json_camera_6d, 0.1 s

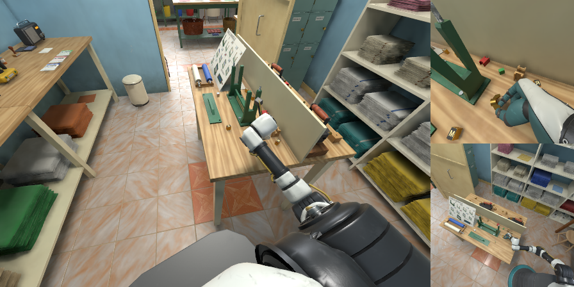R 184 -60 808, -43 15 89, 89 -10 45, 0, tips 15 38 124, 16 56 125, 7 45 63, -10 42 56, -22 41 51. Base. Head -29 47. Camera 613, 1 -66 -75
{"arm": {"position": [0.184, -0.060, 0.808], "rotation": [-0.157, -0.983, 0.093, 0.889, -0.099, 0.448], "gripper": 0.000, "thumb": [0.015, 0.038, 0.124], "index": [0.016, 0.056, 0.125], "middle": [0.007, 0.045, 0.063], "ring": [-0.010, 0.042, 0.056], "little": [-0.022, 0.041, 0.051]}, "base": [0.000, 0.000, 0.000], "head": [-0.498, 0.822]}

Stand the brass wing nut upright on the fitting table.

{"arm": {"position": [0.183, -0.063, 0.802], "rotation": [-0.288, -0.955, 0.075, 0.865, -0.226, 0.448], "gripper": 0.000, "thumb": [0.016, 0.047, 0.121], "index": [0.018, 0.046, 0.121], "middle": [0.007, 0.045, 0.062], "ring": [-0.010, 0.043, 0.055], "little": [-0.021, 0.041, 0.052]}, "base": [0.000, 0.000, 0.000], "head": [-0.498, 0.822]}
